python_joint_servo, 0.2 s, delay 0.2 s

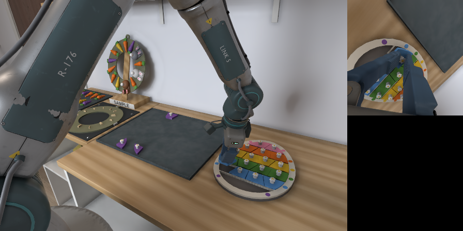R joints -23 35 111 34 31 15, 503 274 60, 1 31 -95, 36 88 30, 13. Torso joints 150. Base. Camera 227 -283 496, 19 88 -43, 97 -24 -7
arm.servo_j([-0.394, 0.610, 1.938, 0.596, 0.536, 0.257])
arm.gripper.move(0.013)
torso.move(0.150)
base.move(0.000, 0.000, 0.000)

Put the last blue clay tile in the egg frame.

arm.servo_j([-0.395, 0.647, 1.941, 0.636, 0.500, 0.220])
arm.gripper.move(0.008)
